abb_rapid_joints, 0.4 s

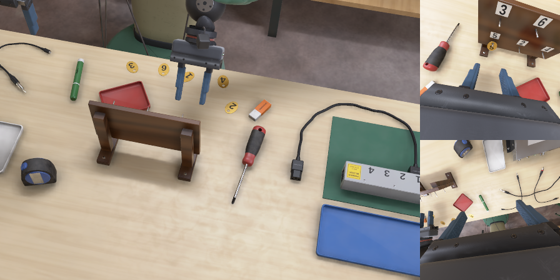R joints 121 31 -96 95 -63 98 -115, 737 -54 1179, 0 0 -100, 0 -100 0, 110. L joints -33 121 33 135 57 -55 85, 687 312 980, 71 1 -70, 2 -100 0, 44. Torso joints 514. Camera 1434 516 2040, -52 -11 -85, -23 97 2
T_ROB_R: MoveAbsJ [120.8,30.7,-95.8,95.0,-63.1,97.6,-115.3], vmax, fine, tool0;
T_ROB_R: g_MoveTo 110.0;
T_ROB_L: MoveAbsJ [-33.2,121.2,33.5,134.7,56.9,-54.6,84.7], vmax, fine, tool0;
T_ROB_L: g_MoveTo 44.3;
Set_torso [514.0];

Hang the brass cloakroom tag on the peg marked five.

T_ROB_R: MoveAbsJ [120.8,30.7,-95.7,95.1,-63.1,97.6,-115.2], vmax, fine, tool0;
T_ROB_L: MoveAbsJ [-33.2,121.2,33.5,134.7,57.0,-54.6,84.6], vmax, fine, tool0;
